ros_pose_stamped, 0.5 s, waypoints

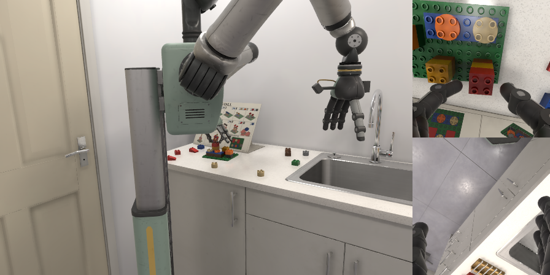R 463 -231 293, 0 0 -100, 0 100 0, 126, tips 0 -75 145, 23 74 147, 0 74 147, -23 74 147. L 177 628 80, 3 -1 -100, -80 60 -3, 45, tips 0 32 144, 23 -93 137, 0 -30 146, -23 -90 139. Base. Camera 24 -1033 468, 6 97 -22, 100 -7 -3
right_pose: {position: {x: 0.4628, y: -0.2307, z: 0.2934}, orientation: {x: 0.000, y: -1.000, z: 0.001, w: 0.001}}
right_gripper: {position: 0.1261}
right_thumb: {thumb_x: 0.0000, thumb_y: -0.0753, thumb_z: 0.1451}
right_index: {index_x: 0.0230, index_y: 0.0736, index_z: 0.1467}
right_middle: {middle_x: 0.0000, middle_y: 0.0736, middle_z: 0.1467}
right_ring: {ring_x: -0.0230, ring_y: 0.0736, ring_z: 0.1467}
left_pose: {position: {x: 0.1772, y: 0.6278, z: 0.0805}, orientation: {x: -0.450, y: 0.893, z: -0.011, w: 0.014}}
left_gripper: {position: 0.0447}
left_thumb: {thumb_x: 0.0000, thumb_y: 0.0320, thumb_z: 0.1442}
left_index: {index_x: 0.0230, index_y: -0.0933, index_z: 0.1370}
left_middle: {middle_x: 0.0000, middle_y: -0.0303, middle_z: 0.1461}
left_ring: {ring_x: -0.0230, ring_y: -0.0902, ring_z: 0.1392}
base: {forward: 0.0000, left: 0.0000, turn_left: 0.000}

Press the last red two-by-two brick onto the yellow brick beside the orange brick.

right_pose: {position: {x: 0.4622, y: -0.2308, z: 0.2934}, orientation: {x: 0.000, y: -1.000, z: 0.000, w: 0.000}}
left_pose: {position: {x: 0.0796, y: 0.6456, z: 0.0913}, orientation: {x: -0.295, y: 0.955, z: -0.012, w: 0.010}}
left_gripper: {position: 0.0480}
left_thumb: {thumb_x: 0.0000, thumb_y: 0.0343, thumb_z: 0.1442}
left_index: {index_x: 0.0230, index_y: -0.1026, index_z: 0.1296}
left_middle: {middle_x: 0.0000, middle_y: -0.0320, middle_z: 0.1460}
left_ring: {ring_x: -0.0230, ring_y: -0.1019, ring_z: 0.1297}
base: {forward: 0.0000, left: 0.0001, turn_left: 0.000}
